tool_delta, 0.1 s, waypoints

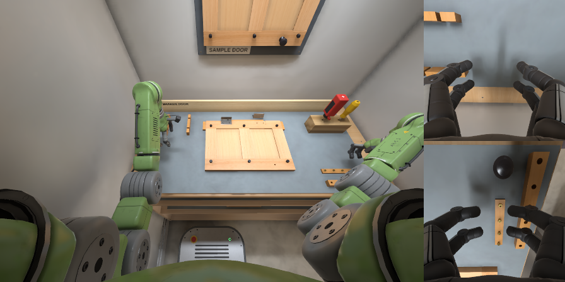R 643 633 305, -1 100 -1, 3 -1 -100, 37, tips 18 -26 130, 18 26 131, -18 26 131, -18 -26 130. L -217 605 430, 0 100 0, 0 0 -100, 69, tips 19 42 147, 18 -43 146, -18 -43 147, -18 42 146. Base. Head 0 56. Camera 707, 0 83 56, 100 0 0

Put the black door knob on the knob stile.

R525506499501501497501t500500500i500500500m500500499r500500500 L500500500500499500499t500500500i500500500m500500500r500500500 B500500500 E499499
